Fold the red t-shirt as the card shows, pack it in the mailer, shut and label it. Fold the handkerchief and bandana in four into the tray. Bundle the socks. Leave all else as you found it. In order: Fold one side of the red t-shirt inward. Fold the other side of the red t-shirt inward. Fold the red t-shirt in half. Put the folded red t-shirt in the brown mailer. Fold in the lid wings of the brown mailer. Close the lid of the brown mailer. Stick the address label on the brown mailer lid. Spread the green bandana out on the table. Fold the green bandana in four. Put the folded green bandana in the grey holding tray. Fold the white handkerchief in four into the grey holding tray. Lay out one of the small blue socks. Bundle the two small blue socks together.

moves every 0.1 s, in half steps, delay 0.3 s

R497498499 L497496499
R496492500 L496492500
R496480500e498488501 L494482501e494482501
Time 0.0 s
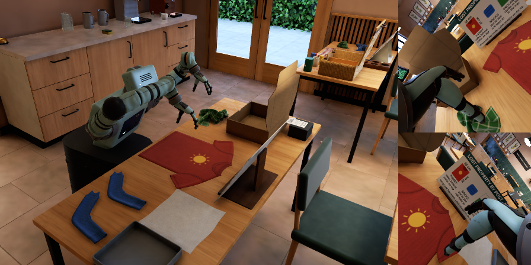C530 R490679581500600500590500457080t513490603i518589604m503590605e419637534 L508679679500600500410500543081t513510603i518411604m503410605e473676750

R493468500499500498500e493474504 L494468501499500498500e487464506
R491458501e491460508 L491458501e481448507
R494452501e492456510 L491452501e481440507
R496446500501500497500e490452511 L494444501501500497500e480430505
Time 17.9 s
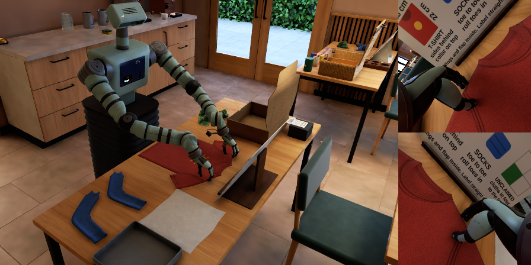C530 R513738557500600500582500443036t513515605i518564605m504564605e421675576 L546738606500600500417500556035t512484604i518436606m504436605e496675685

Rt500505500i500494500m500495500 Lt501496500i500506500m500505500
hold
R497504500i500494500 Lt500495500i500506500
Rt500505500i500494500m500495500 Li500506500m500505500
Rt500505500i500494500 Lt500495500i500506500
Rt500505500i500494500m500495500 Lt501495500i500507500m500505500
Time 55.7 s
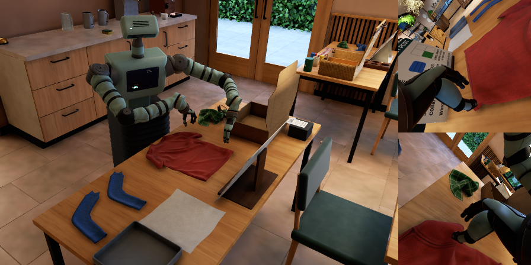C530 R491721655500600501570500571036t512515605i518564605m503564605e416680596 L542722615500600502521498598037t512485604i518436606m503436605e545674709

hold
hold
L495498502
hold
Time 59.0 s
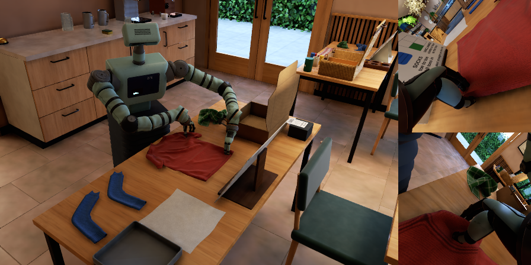C530 R491738658500600499557501582028t511516604i518556606m503557605e419689598 L544737613500600499522501598021t512478604i518444605m503445605e544685708

R494504498t501506500i500494500m500495500 L498502499t500496500i500506499m500504500
R495502496t501507500i500494500m500495500 L496502498t500496500i500506499m500504500
Ri500493500m500495500 L496502498t500496500i500506500m500504500
R496500498t501507500i500493499m500495500 L498502499t500495500m500504500
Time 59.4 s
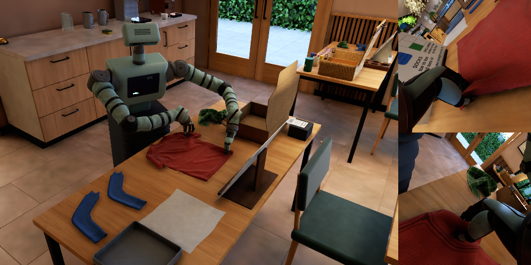C530 R490738657500600499557501582019t511519605i518549606m503551605e418689598 L544737612500600499522501598011t513473604i518450606m503450605e544685707

Rt501502500i500493498m500494500 L498502499t500495500i500505500m500504501
Ri500494498m500494499 Lt500494500i500506499m500504501
Rm500494500 Lt500495499i500507498m500505500
R498502499t501503500i500499500 Lt500497499m500506500
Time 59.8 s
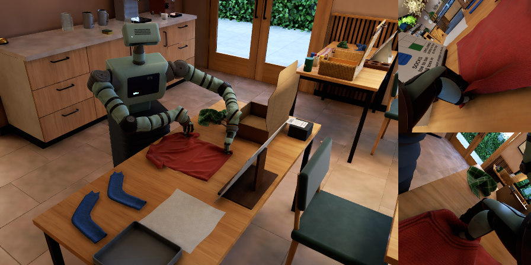C530 R490737657500600499557501582008t512523605i518542605m503545606e418689597 L544737612500600499522501598004t512471605i518455606m503454605e544685706

Rt502515496i499495498m501497498 Lt501492498i499504499m500504499
Rt504529490i497486493m501493495 Lt502477492i498512495m501505497
Rt505539481i496478487m501488492 Lt504465484i497520490m501509494
Lt506460478i496525486m501512493
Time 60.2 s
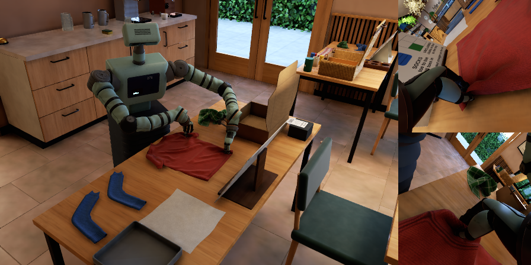C530 R490737657500600500557500582003t512524605i518540605m503540606e418689597 L544737611500600499522501598002t512472606i519457606m503458606e544685706

Ri496477486 Lm501512492
Rt505537481m501486492
hold
Lt506461478
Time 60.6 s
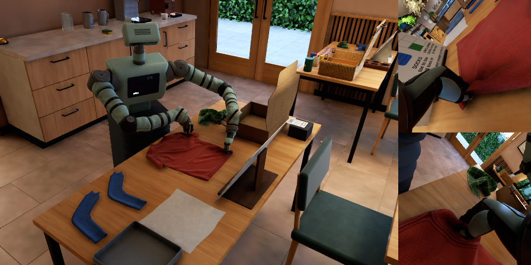C530 R490738657500600500557500582001t512527604i518540605m504541605e418689597 L544737612500600500522500598000t512470606i518457606m503458605e544685706

L499502502
R498496499503500499500i496476485 L499498502503500499500
R498488499503500497500 L498494499503500497500
R496480498506500496500 L496486498506500496500
R493472495506500496500m502485491 L494478498509500495500
R490468493507500494500t506537480 L493476497509500493500
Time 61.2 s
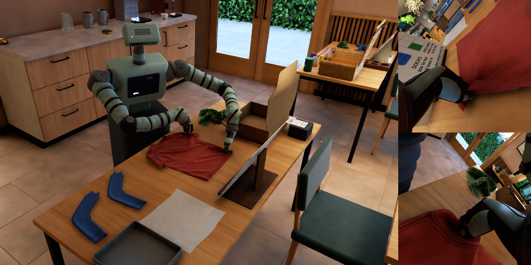C530 R490737657501600501557499582000t512527605i518540605m503541606e417689596 L544737612501600501522499598000t512470605i518457606m503457605e544685706

R489468491509500493500 L493476495510500491500
R490472489511500494500 L492480494513500490500
R490476487509500493500 L492484494515500491500
R487480484510500491500 L492486492516500489500
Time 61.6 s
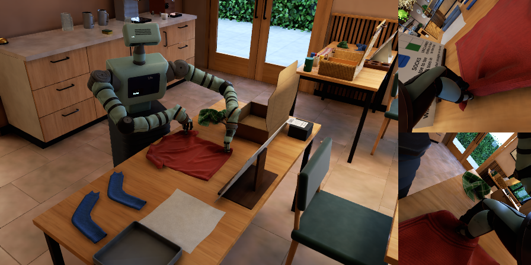C530 R489730655505600507557492582000t512527605i518540605m503541606e414689593 L543733611506600508521491597000t512470605i518457606m503458605e545681702

R484482482513500490500 L491488490516500487500
R481484479515500491500m502485491 L489490486516500487500m502512493
R478486475516500489500 L487490485519500486500
R479486473516500489500 L487492485519500486500
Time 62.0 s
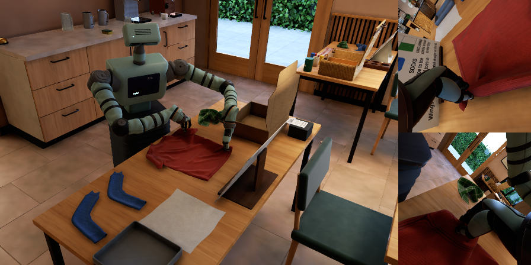C530 R486726651512598517556479581000t512527605i518540605m503541606e407691590 L542730609515597522520476595000t512470605i518457606m503458605e545678695

R479490473515500491500 L487494485519500486500
R479494473515498491500 L489496486519500486500
R480496476515500491500 L488496488516500487500
R482502477513500490500 L488498488516500489500
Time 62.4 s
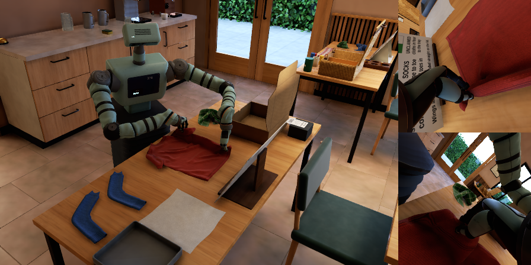C530 R482723645519594528553466577000t512527605i518540605m503541607e397695588 L540729606524590535517460590000t512470605i518457606m502458605e544676685

R481506479510500491500 L488500488516500489500
R483508479512500492500 L488504488516500489500
R483512479512500492500 L490506489514500489500
R483518479509500493500 L490506489513502490500
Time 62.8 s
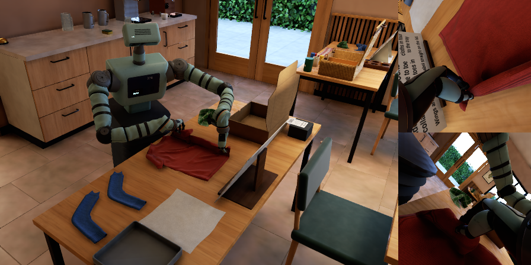C530 R479724641525590536551456574000t512527605i518540605m503541607e388700588 L538729604530584545513450585000t512470605i518457606m502458605e541675676

R485520480509500493500 L491508492513500490500
R486520483509500493500 L492508492512500492500
R487520484507500494500 L492508492509500493500
R488516488506500496500 L492506494507500494500
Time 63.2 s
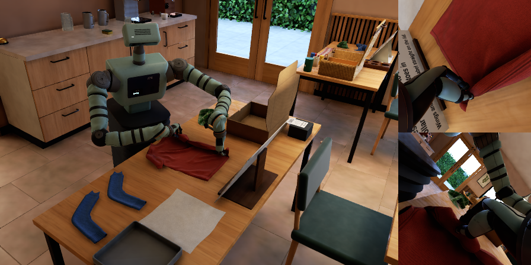C530 R476728636530585543548447570000t512527605i518540605m503541607e382705591 L537732602537576554509440579000t512470605i518457606m502458605e536675668

R491512492 L494504498504500495500
hold
R497500501500500500500 L497498501
hold
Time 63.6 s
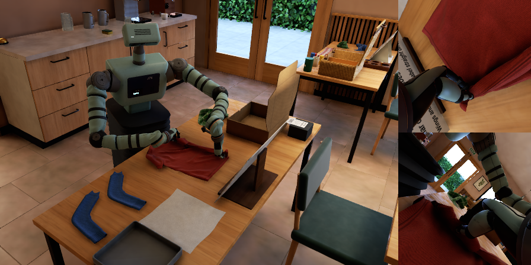C530 R474732633532582547546443567000t512527605i518540605m503541607e378709594 L536734600540571558506435575000t512470605i518457606m503458605e533675663

R499498502
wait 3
L497496503
hold
hold
L499496502
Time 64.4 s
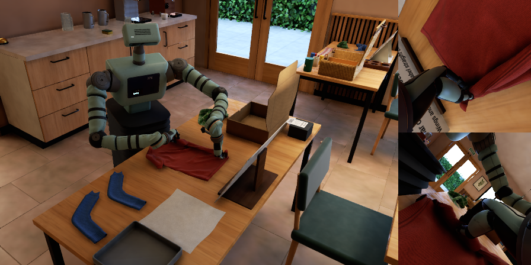C530 R474732633532582547547443567000t512527605i518540605m503541607e378709594 L535734600540571558506435576000t512470605i518457606m503458605e533676663

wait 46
L496496498503500499500
R496498498 L495498496503500497500
R495498496 L492498492504500495500
R494498498 L491498492507500494500
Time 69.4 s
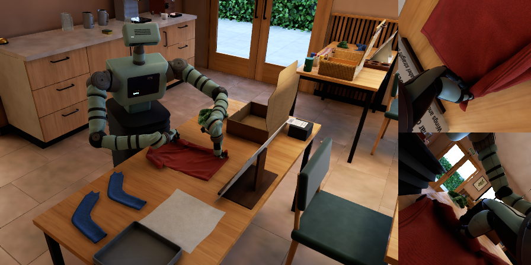C530 R474732633532582547547443567000t512527605i518540605m503541607e378709594 L535734600540570559506434575000t512470605i518457606m503458605e533675662

R494498498 L491498490509500495500
R493498495 L491498490507500494500
R493500495 L490498489507502494500
R495500496 L490498489507502494500
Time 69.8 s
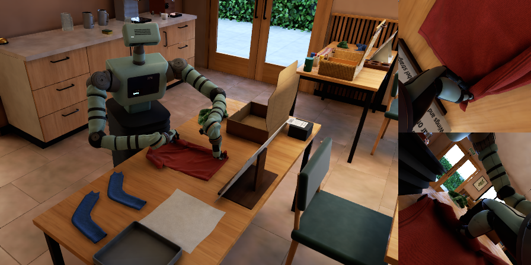C530 R473733632532582547546443568000t512527605i518540605m503541607e378709594 L534734597543565563503430571000t512470605i518457606m503458605e529675658

R496498498 L492498492506500496500
R496498498 L494498498503500497500
hold
hold
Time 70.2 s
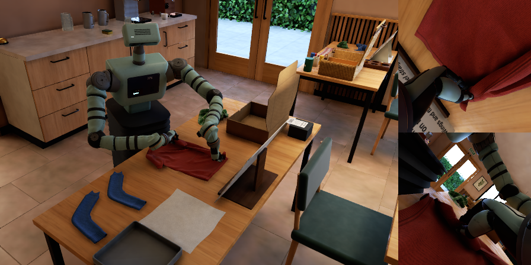C530 R472733631532582547547443567000t512527605i518540605m503541607e377709594 L532734595545561565501426568000t512470605i518457606m503458605e524675653

L499496502
hold
R499496502
hold
Rt504531485i497482490m501490493 Lt504467483i498519490m502507495
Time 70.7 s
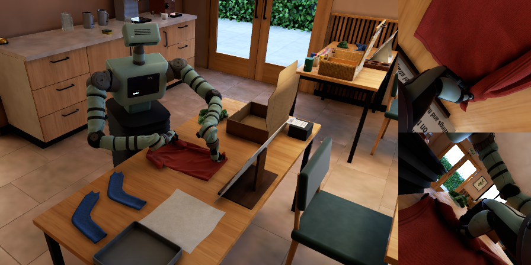C530 R472733630532582547547443567000t512527605i518540605m503541607e377709594 L532734595545560566501426567000t512470605i518457606m503458605e523675652

Rt502512495i500503500m500506499 Lt502488494i499501498m501494499
Rt501492499i500517501m500518500 Lt501510499i500484500m500485500
Rt500486500i500520500m500518499 Lt500516499i500480499m499482500
Rt500482501i499521498m500515498 Lt500520500i500480499m499482500
Rt500490501i499512499m500509499 Lt500511500i500490499m500490500
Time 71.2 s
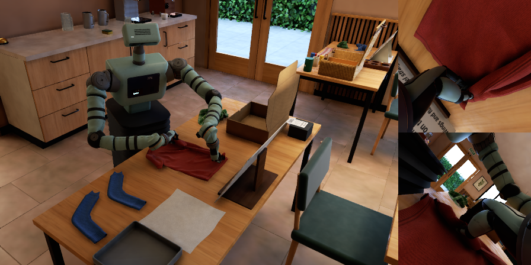C530 R472733631532582547547443567005t513530603i518546606m503548606e377709594 L532734595545560566501426567004t513469604i517453606m504451604e524675652

Rt500497500i500504500m500504500 Lt500504500i500494500
Ri500500501 Li500495501m500497501
Rt500501500 Lt500499500i501495501m500497501
Lm500496501
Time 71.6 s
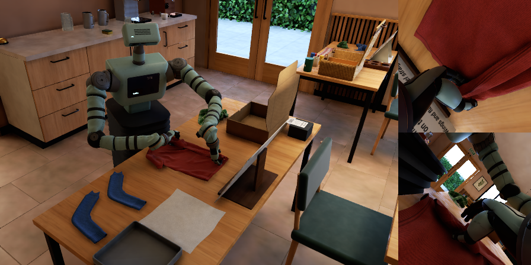C530 R472733631532582547546443567038t513514604i518565605m503564605e377709594 L532734595546560565501426567035t513486604i517439604m503438604e524675652

Li501494501m500496501
hold
Li501493501
hold
Li501493501
Li501492501
Lm500496501
hold
Li500491501
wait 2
R498494499 L496496500i501491500m501497500
R496488494 L493490497
R492480488497500501500 L490480489499500502500i501492500
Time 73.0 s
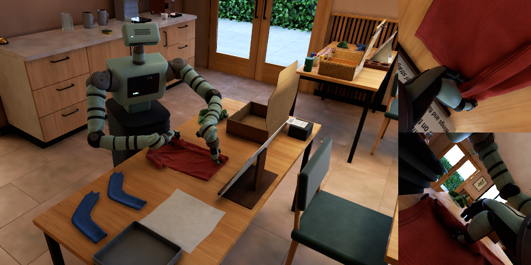C530 R472733631532582547546443567036t513515604i518564605m503564605e377709594 L532733595546560565501426568036t513485604i517438606m503436606e524675652

R486474483494500504500 L486470483493500506500m500501500
R481470479488500508500 L483466479484500511500i500500499m499503500
R480468476482500512500 L482466477478500515500i500506499
R479472473484500513500 L481472474476500516500i499507499
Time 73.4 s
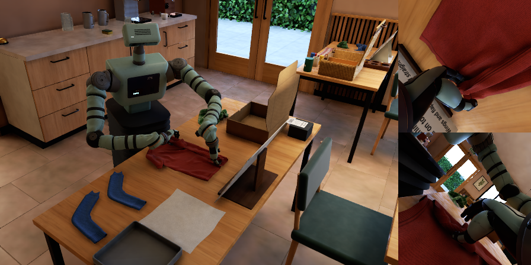C530 R470730627531583545547445569036t513515604i518564605m503564605e375706591 L530730592544563564502428569041t513485604i518429606m504433606e523673651

R480478472484498511500 L482480472478500516500i500505500
R480482472486498511500 L483484473478500516500
R478484471486500511500 L483484475478502516500
R478486471487500510500 L482486477478502516500
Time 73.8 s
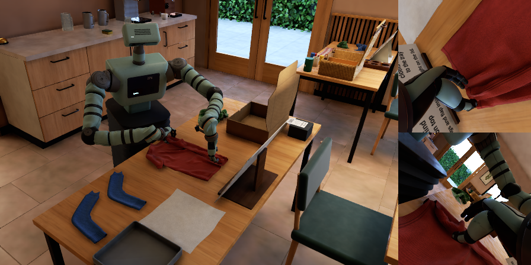C530 R465724621524591534551458575036t513515604i518564605m503564605e373697584 L526725585536577552510441580037t513485604i518436605m503436606e525672653

R478488471488500508500 L482488477478502516500
R479490469488500508500 L484490476479502517500
R479490467487500510500 L483490475479502517500
R477492468485500509500 L481492474478502516500
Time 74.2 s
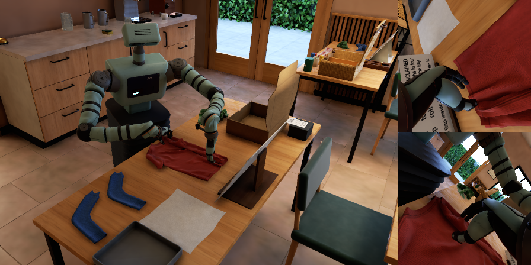C530 R460722614517595525554470579036t513515604i518564605m503564605e370689579 L522723579526589538518457589036t513485604i518436605m503436606e527673655

R477494468485500509500 L480496476478502516500
R477498468486500511500 L480498476478500515500
R478502466486500511500 L481502474477500514500
R479504467485500509500 L481504474478500515500
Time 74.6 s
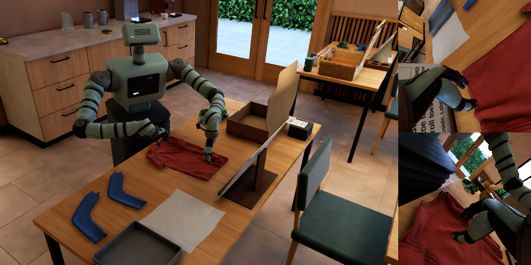C530 R454721605509599513556484581036t513515604i518564605m503564605e367683577 L517722571513597520524477594036t513485604i518436605m503436606e527676656

R480506470485500509500 L482506477481500514500
R482506477490500509500 L484506482483500510500
R486504483493500506500 L488504488488500508500
R493500491495500502500 L493500495493500506500
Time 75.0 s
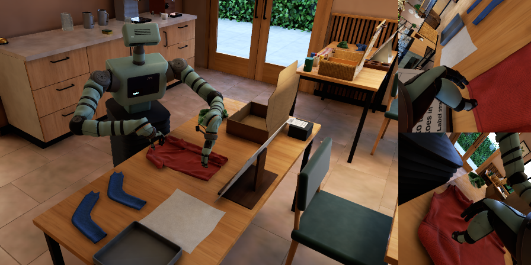C530 R450722597503600504557495582036t513515604i518564605m503564605e365678575 L513724565504600507525493596036t513485604i518436605m503436606e526681657

L496498498
R499498502 L499498502
hold
hold
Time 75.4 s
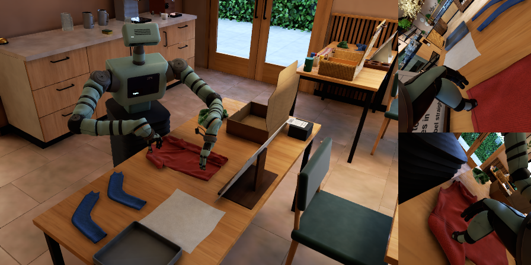C530 R448723595500600500557500582036t513515604i518564605m503564605e365677575 L511725563500600501525499597036t513485604i518436605m503436606e525683657

hold
hold
R498496504
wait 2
R498504499 L496502498i500501500m500502499
R497512497 L494508493498500499500m500501499
R496520494 L495514487t500491499i499506499m500504499
